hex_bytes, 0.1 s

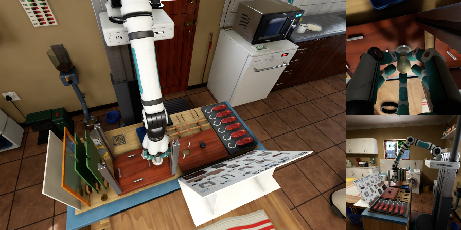R -42 654 332, -1 100 1, 73 1 -68, 34, tips 0 -25 146, 24 -8 147, 15 20 147, -15 20 147, -23 -8 146. Base. Camera 757, 3 76 65, 100 -4 0

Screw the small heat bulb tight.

7FE8107FF8027FD5EAC92800800800800800800800800800800800800800800800800800800
